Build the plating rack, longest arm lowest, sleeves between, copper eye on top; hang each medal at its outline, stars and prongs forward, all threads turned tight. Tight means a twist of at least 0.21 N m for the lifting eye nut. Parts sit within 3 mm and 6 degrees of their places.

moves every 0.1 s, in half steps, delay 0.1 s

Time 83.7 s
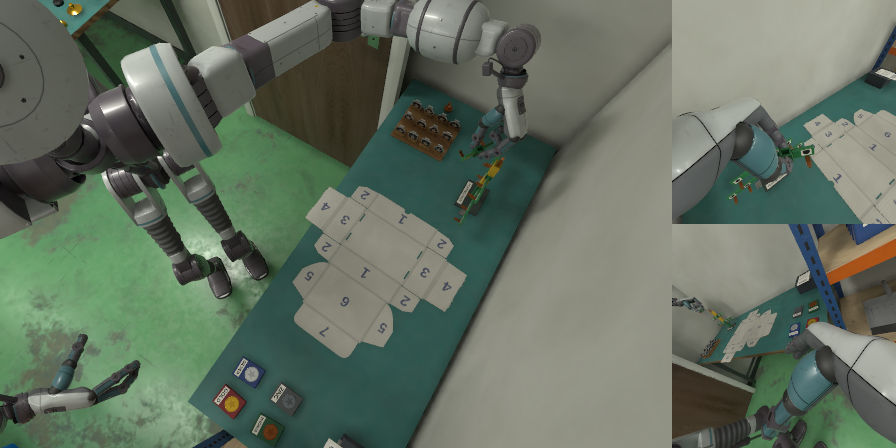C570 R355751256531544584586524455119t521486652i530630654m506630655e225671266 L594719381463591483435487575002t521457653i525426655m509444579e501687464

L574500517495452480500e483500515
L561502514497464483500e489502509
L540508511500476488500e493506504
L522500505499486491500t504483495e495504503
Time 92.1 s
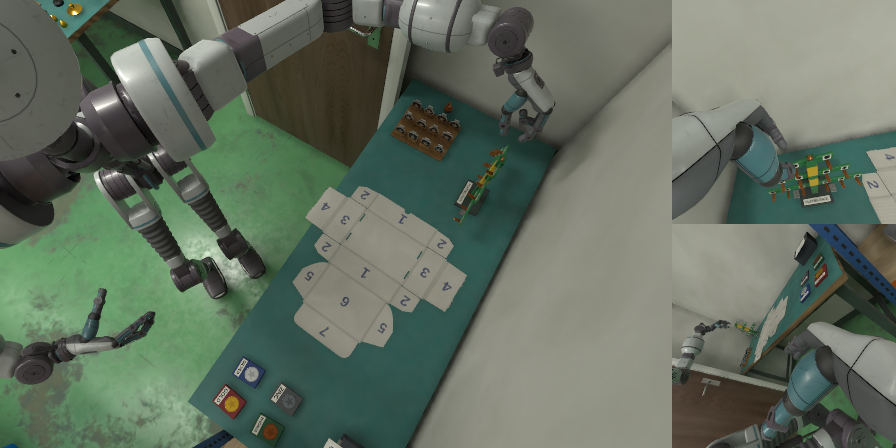C570 R348774289541502591588526460119t521486652i530630654m506630655e222692269 L615716390490595470408502540014t522466653i523418655m509446593e496682468

L526502420502508499500 B494490523
L529492418499508498500 B494490523
L529500418500510500500 B494490523
L530500420500510500500 B494491522
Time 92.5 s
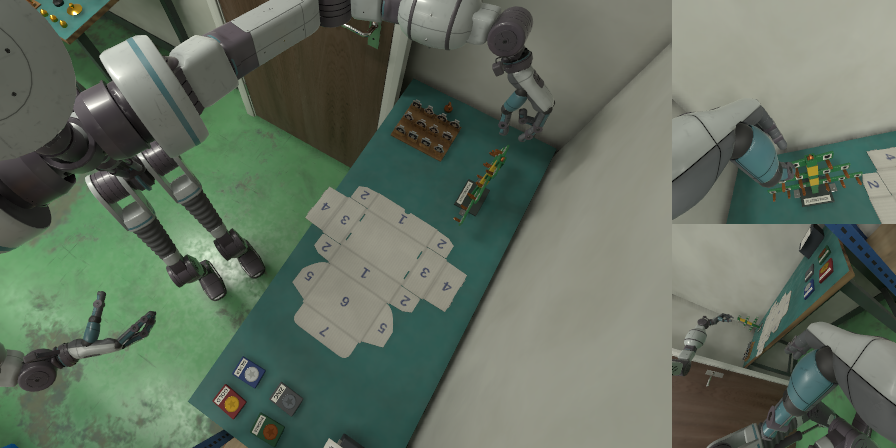C570 R348774289536502593590526465119t521486652i530630654m506630655e224692261 L615716390489595471408502539014t522466653i523418655m509446593e495678468

L528500424499508498500e543470455 B495491522
L525502430499506498500e538470460 B495491521
L522500437499506498500 B495492519
L519502443500506500500 B496493516
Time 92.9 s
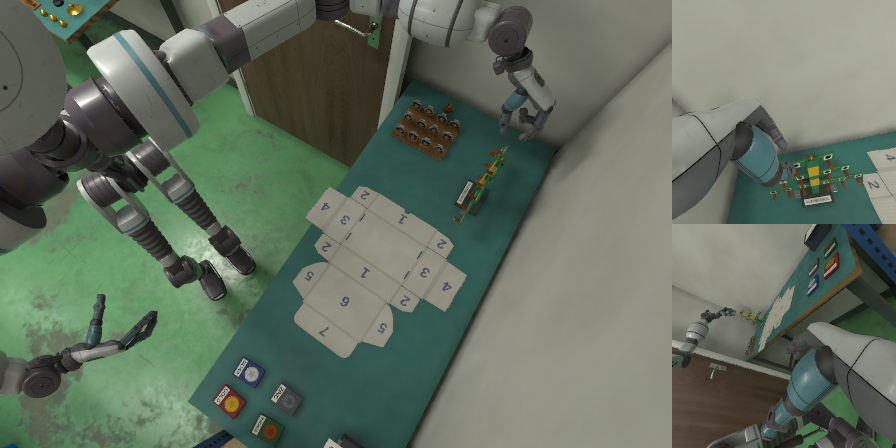C570 R349774288530502595592527471119t521486652i530630654m506630655e226692253 L615716391489595471408502539014t522466653i523418655m509446593e494672467

L519496451500506500500 B497494513
L516502462 B497495511
L512502474500502500500 B498497508
L506500487499502498500 B499498505
